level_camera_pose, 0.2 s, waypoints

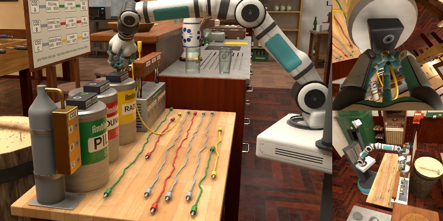R -188 240 1529, -26 80 54, -39 -60 70, 9, tips 0 -11 142, 11 -4 143, 9 9 143, -9 9 143, -11 -4 143. Base. Camera 547, 0 27 96, 100 0 0
R453560632474580554461440570009t500500500i500500500m500500500r500500500l500500500 B500500500

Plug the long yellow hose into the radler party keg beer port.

R453560632474580554461440570000t500500498i494502495m494495493r507494493l507503494
